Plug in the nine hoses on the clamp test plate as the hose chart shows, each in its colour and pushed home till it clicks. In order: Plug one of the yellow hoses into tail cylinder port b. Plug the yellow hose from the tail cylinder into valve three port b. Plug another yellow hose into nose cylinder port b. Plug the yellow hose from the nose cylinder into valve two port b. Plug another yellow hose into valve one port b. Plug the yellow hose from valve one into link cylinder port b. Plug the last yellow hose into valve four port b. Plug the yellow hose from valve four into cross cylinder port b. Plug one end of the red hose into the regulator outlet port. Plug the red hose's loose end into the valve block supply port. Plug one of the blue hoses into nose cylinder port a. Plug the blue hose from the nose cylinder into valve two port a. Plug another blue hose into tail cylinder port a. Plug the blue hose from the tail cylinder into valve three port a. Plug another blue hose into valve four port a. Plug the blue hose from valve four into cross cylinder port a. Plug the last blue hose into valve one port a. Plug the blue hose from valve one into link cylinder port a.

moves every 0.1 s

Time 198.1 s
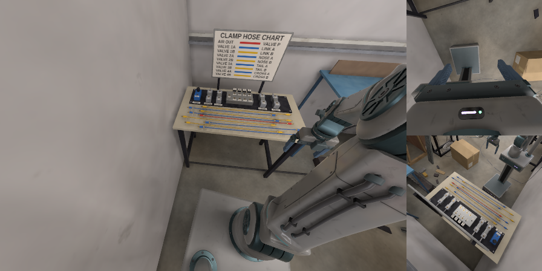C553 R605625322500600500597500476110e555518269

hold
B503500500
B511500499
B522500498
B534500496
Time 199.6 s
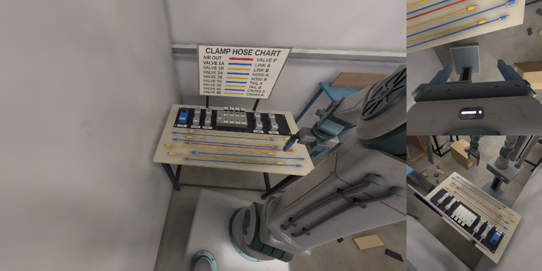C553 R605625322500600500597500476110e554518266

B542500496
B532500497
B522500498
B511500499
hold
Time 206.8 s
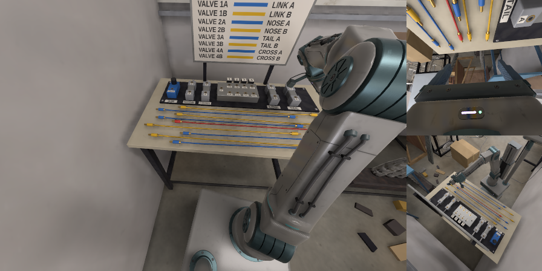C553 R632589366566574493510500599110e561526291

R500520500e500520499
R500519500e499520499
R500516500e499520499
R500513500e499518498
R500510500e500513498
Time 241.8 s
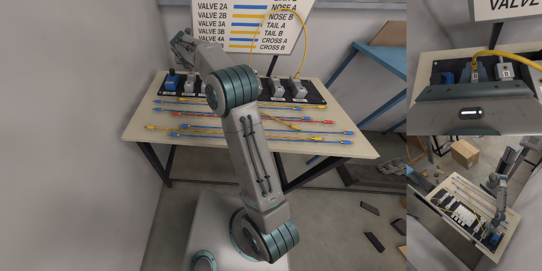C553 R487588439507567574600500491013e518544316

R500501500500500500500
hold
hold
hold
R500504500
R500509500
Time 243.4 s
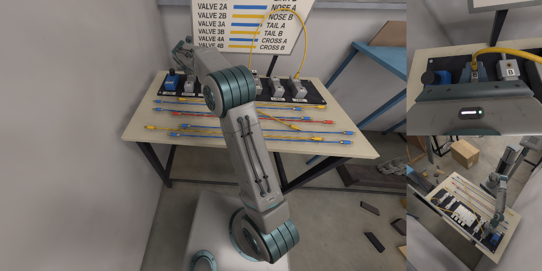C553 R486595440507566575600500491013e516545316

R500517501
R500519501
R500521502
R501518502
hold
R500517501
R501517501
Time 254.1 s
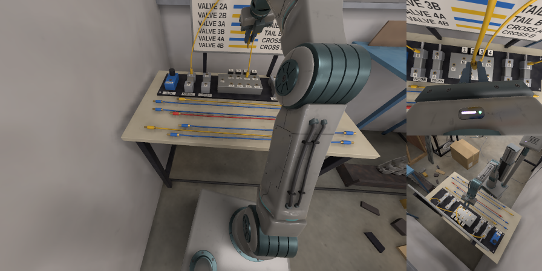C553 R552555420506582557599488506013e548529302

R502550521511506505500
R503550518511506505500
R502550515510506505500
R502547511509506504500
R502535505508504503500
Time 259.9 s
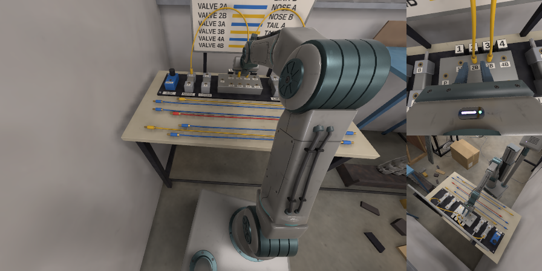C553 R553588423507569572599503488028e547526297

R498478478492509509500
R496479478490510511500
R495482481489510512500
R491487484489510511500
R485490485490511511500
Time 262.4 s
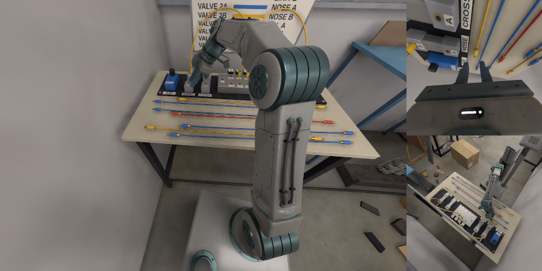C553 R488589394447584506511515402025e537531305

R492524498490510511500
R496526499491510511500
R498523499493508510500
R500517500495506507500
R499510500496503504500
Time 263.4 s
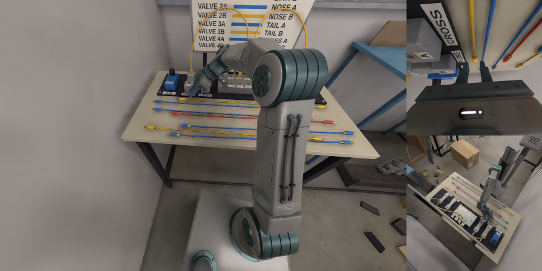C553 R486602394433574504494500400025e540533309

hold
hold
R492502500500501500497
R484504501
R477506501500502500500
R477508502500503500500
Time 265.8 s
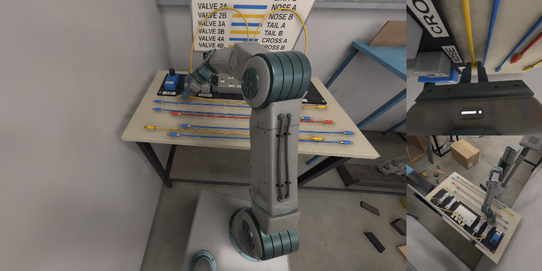C553 R476605395436577506495504400013e535534310

R505468503509490489500
R506468503510490488500
R507469503510490488500
R508470504509490489500
R511474505509490489500
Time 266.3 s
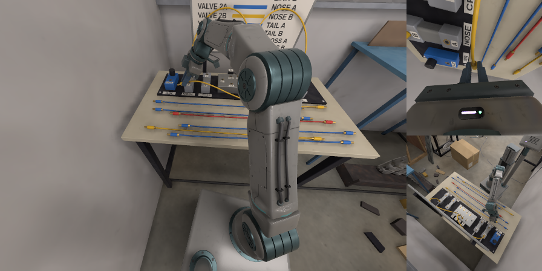C553 R480587397452587510516520403013e532533307

R514478506510489489500
R516481508510489489500
R518485509509490488500
R522489510509490488500
R525491512510490489500
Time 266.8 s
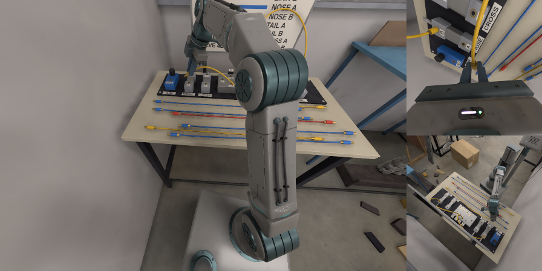C553 R489578401469593518540530413013e531533306

R528494513510490489500
R529497514509489489500
R531499514509489488500
R532500515510490488500
R531499514510490489500
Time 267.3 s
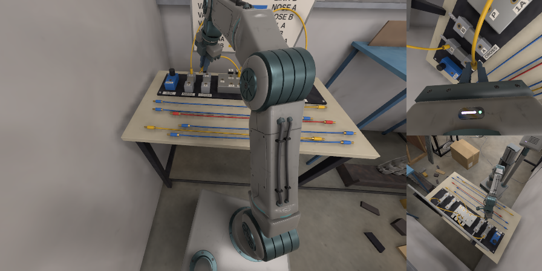C553 R505576408485594530563533430013e534532306

R531500515510490489500
R532500515510490489500
R532499514510490489500
R531499514510490488500
R531500515509490488500
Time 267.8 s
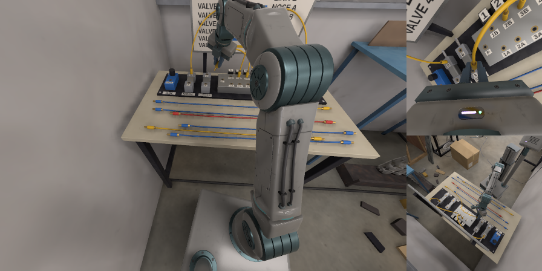C553 R522576416497589545581529449013e537530303

R533500516509490489500
R534500517510490489500
R531502517510490489500
R526505516510489489500
R519510516510489488500
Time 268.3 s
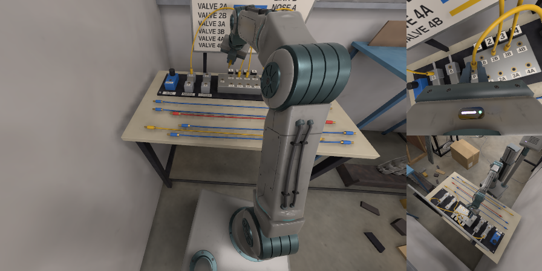C553 R539577425504580560594517471013e542529302

R512513515510490488500
R505519514509491489500
R502522512508491491500
R501518507506493493500
R501511503504496496500
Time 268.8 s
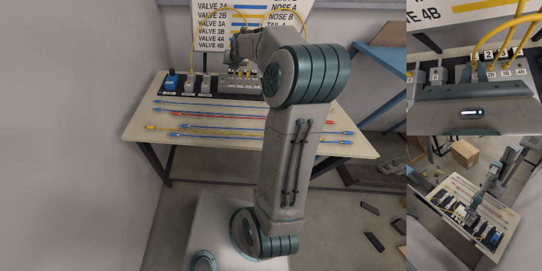C553 R542587432507569572599502489013e542530303

R500504500502498498500
R500502500501500499500
hold
hold
hold
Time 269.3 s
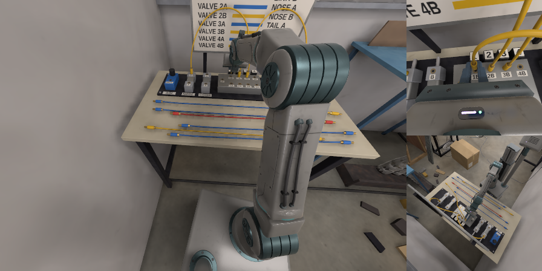C553 R542588432507567574600500490013e542529303

R500500500
hold
hold
hold
hold
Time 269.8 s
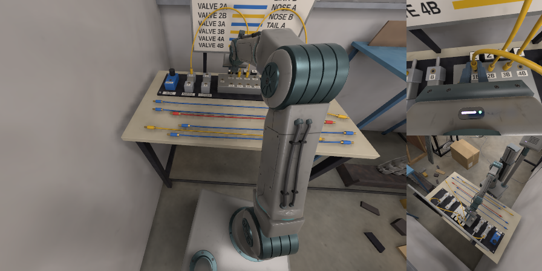C553 R542588432507567574600500490013e542529303

hold
hold
hold
R501505500
R502510500
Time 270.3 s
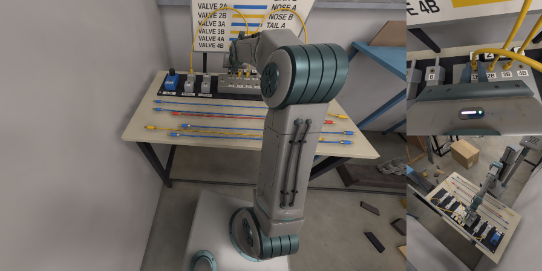C553 R542590432507567574600500490013e542530303

R502511500
R501508500
R500507500
R500507500
R501505500500500499500
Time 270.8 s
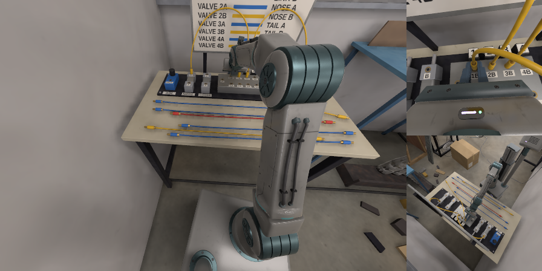C553 R542593432507567574600500490013e542530304

hold
hold
R501503500
hold
R501508500
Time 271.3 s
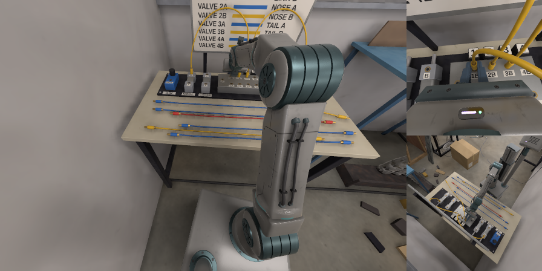C553 R543593432507566575600500491013e541530304

R501513501
R500517501
R501517501
R501519502498500500500
R501520502
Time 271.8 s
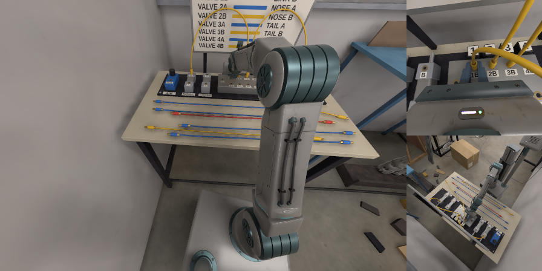C553 R542596433507565576600500491013e541531305

R501517501
hold
hold
hold
R500511501
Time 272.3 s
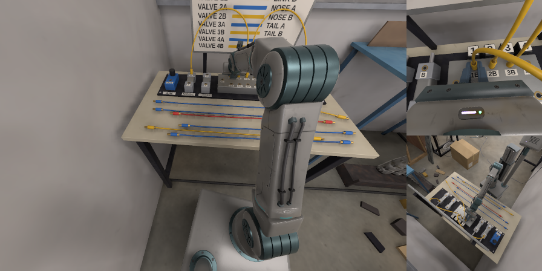C553 R542596433507564576600500491013e541531305

R500506501
R500501501
R500498500
R500497500
hold
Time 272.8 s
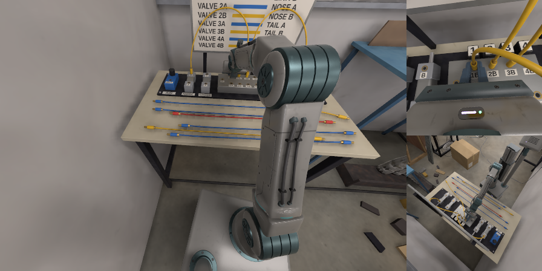C553 R542596432507567574600500491013e541531305

hold
hold
R500497500501500500515
hold
R500500498
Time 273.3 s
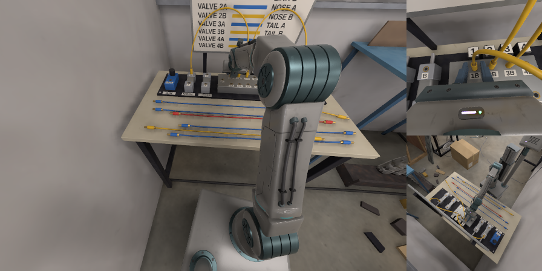C553 R542595432507566574600500491028e541531305

R500496492
R499486485499499500500
R500477479497498499500
R502472476494497497500
R505465474491495495500
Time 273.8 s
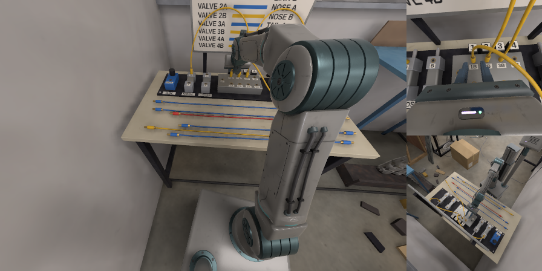C553 R543585422507571571600496494028e543526296

R507459472488493494500
R512459472486491493500
R516462472485491493500
R523472474485491493500
R529480475485491493500
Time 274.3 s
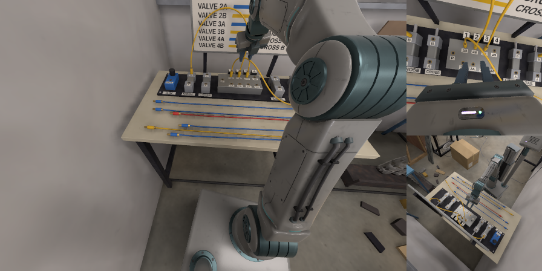C553 R550567409507584554598485510028e547523290

R538491477485492492500
R545499479485492492500
R550505480485492493500
R552508481485492493497
R552509481486492493500
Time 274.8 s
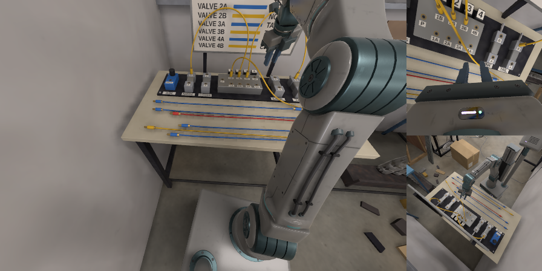C553 R576566396513595528592477533025e554525294

R550509482486491493500
R550509481486491492500
R551509482486492492500
R552508481486493493500
R552509481486492493500
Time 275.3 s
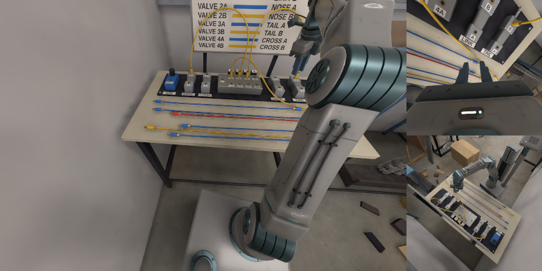C553 R604571386523597506582477552025e561529300

R551509481486492492500
R550508481486492492500
R550509481486492493500
R550510482486492493500
R548515482486491492500
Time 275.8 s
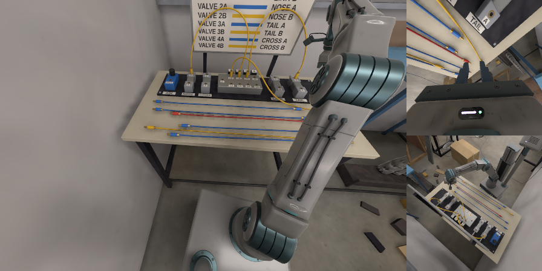C553 R631576376537592485570484570025e570535306

R544521483486491492500
R539527483486492492500
R534534485486492492500
R528538486486492492500
R522539488488492493500
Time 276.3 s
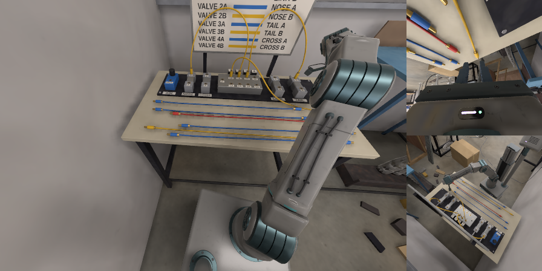C553 R650594367552580469556495583025e574539310

R515530492491494495500
R509519494494497496500
R504510497497498498500
R502505499
hold
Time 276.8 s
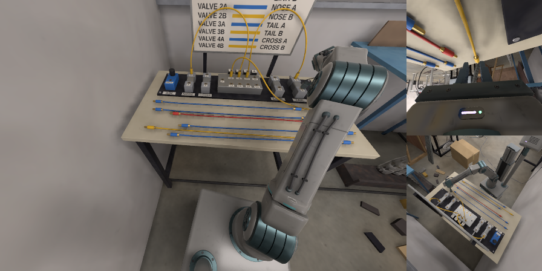C553 R653601365557575466552500586025e574540312

R500501500
hold
R500500500
hold
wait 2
R508502497499497500500
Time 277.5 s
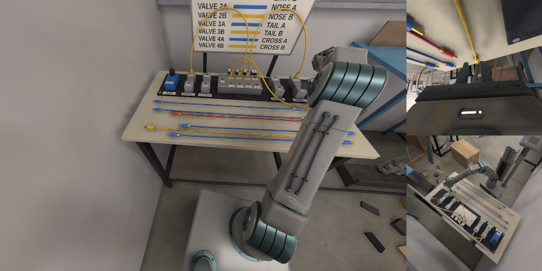C553 R654602365557575466551500586025e575540312

R516504494499494499500
R522506491500492500500
R522507491501491500500
R517512493500494500500
R508515497500497500495
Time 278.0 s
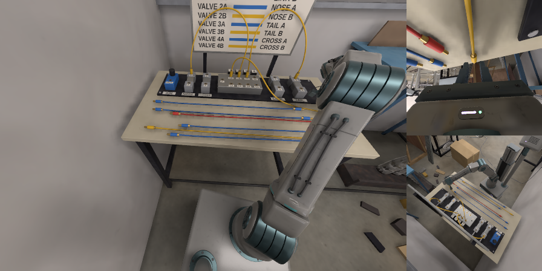C553 R664606361561574473540500592023e577539308

R502517500
R501514499
R500509500
hold
hold
R500505500500500500497
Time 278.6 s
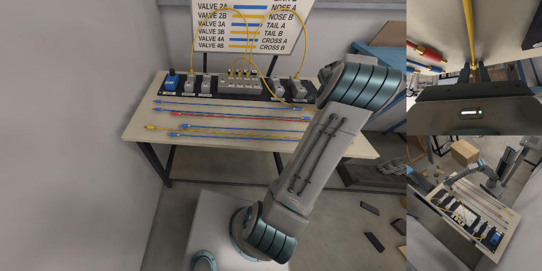C553 R664610361562574474540500592020e578540309

hold
R501505501500500501482
hold
hold
hold
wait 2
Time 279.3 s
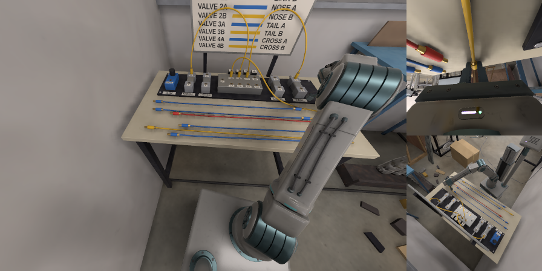C553 R664610360562574473540500592013e578540309

R499493502501501501500
R497480502503502502500
R491463501506504503500
R486455501509506505500
R483451501510507506500
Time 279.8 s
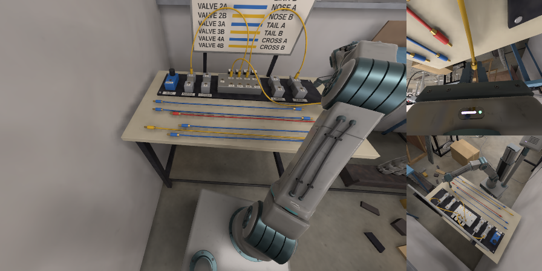C553 R659594361555580477546493588013e577536305

R483450501511507507500
R481450501511507507500
R482451500511507507500
R481451499510507507500
R480452498510507507500
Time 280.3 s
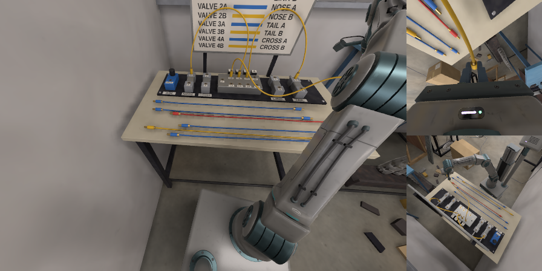C553 R649567361543590488559483579013e575532298

R478452497511507506500
R477453495511508506500
R473456496512508507500
R468460499513508508500
R464465503513509508500
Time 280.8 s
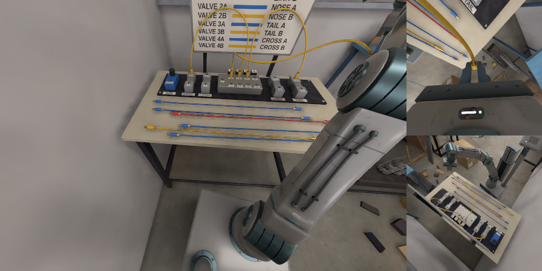C553 R634543360530595504572474564013e573529294

R462472510513509508500
R461480519513509508500
R461486525513509509500
R462493533513508509500
R463498538513508508500
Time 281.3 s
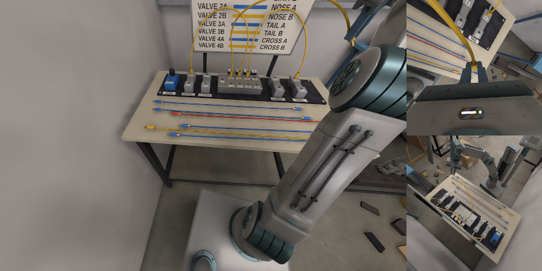C553 R613535373518595524585473544013e569528294

R465502542512509508500
R469505544512509508500
R476511546513508508500
R482516546513508508500
R489523547512508508500
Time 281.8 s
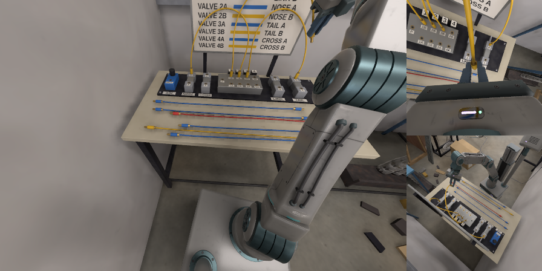C553 R600541397510590543595479524013e566530300

R495528545512508507500
R502534541512508506500
R505537536512507506500
R507541533511507506500
R508543529511507506500
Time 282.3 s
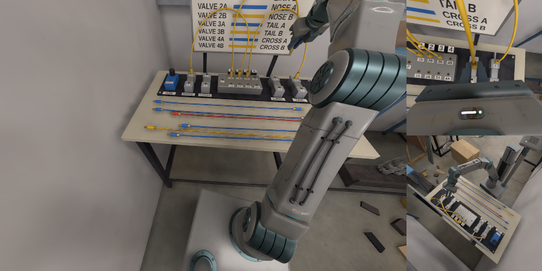C553 R600558416507581558599486508013e567532303

R507546526511507506500
R506547523511507506500
R505547518510507505500
R505544512509506505500
R503532506507504504500
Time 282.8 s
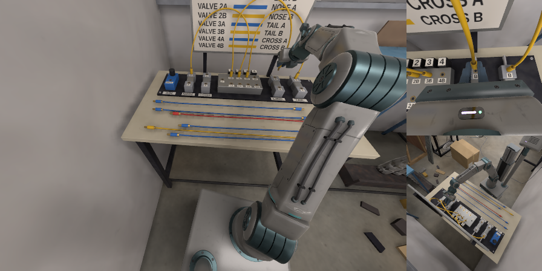C553 R603584428506569572600498493013e569533304

R502520502504503502500
R501510500502502501500
hold
R500501499
R500501500
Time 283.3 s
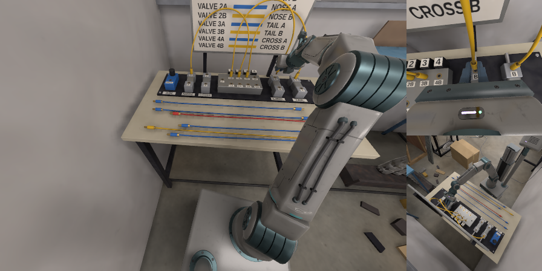C553 R603588428507567574600500491013e570533304

hold
hold
hold
R501506499
R501511499
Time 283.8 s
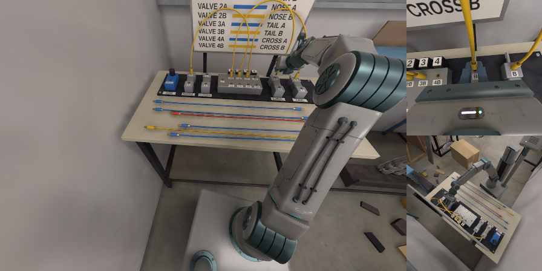C553 R604589428507567574600500491013e571534304

R501511500501500500500
R501508500
R500508500
R499507500
R500506500
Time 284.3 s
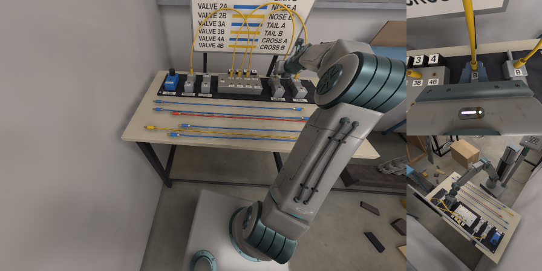C553 R604594428507566575600500491013e572534304

R501503500
hold
hold
R501508501
R501513501
R501517501
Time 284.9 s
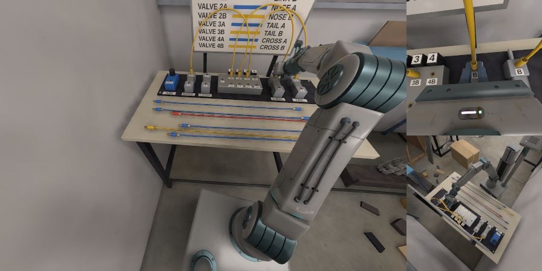C553 R604596429507565575600500491013e572534305

R501517501
R501519502
R501520502
hold
hold
R500512502
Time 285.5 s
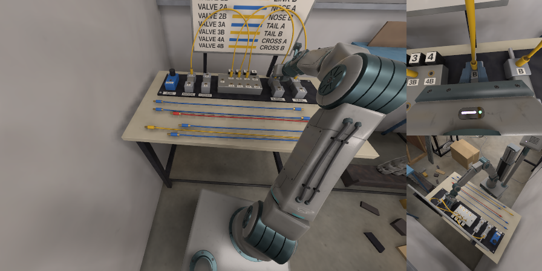C553 R604597429507564576600499491013e574535305

R500506502
R500502501
R500498501
hold
hold
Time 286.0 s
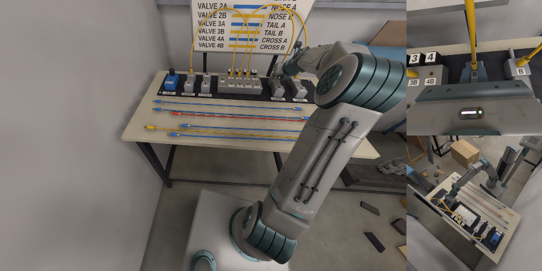C553 R603597428507567574600500491013e572535305

R500498500
hold
R500498500500500500515
hold
R500500500
hold
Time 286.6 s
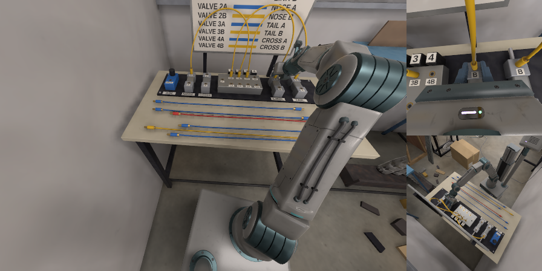C553 R603596429507567574600500491028e572535305

R500500499
R499492491
R498484483
R498479479498498498500
R499479478494495495500
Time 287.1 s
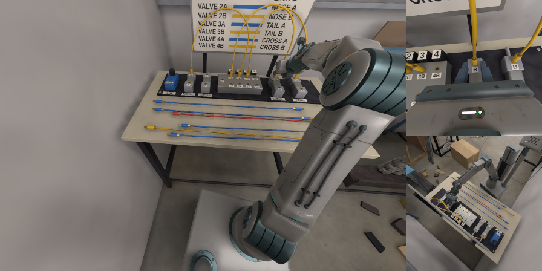C553 R603591423507567574600499492028e570531299

R499477476491492493500
R499476475490490491500
R499480475489489490500
R499484474488489490500
R501487471488489490500
